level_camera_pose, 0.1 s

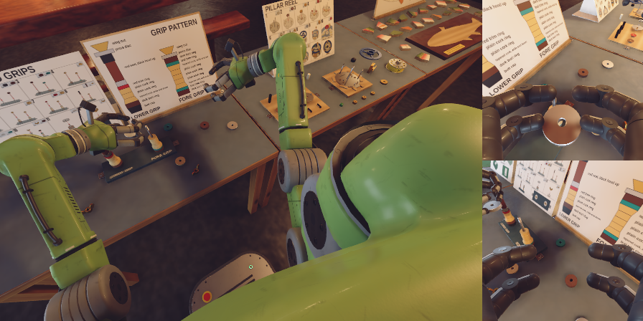R -97 412 547, -86 49 14, 16 0 99, 51, tips 18 -33 133, 18 34 133, -18 34 133, -18 -34 133. L -321 454 413, 38 50 78, 90 -1 -44, 14, tips 18 16 128, 18 -14 127, -18 -27 130, -18 27 130. Base. Camera 1446, 0 85 53, 100 0 0
R476603387414549514516500599051t500500500i500500500m500500500r500500500 L420613353538550578590499456014t500500500i500500500m500500500r500500500 B500500500

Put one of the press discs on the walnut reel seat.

L406610351532550580593500462014i500501500m500509497r500491497
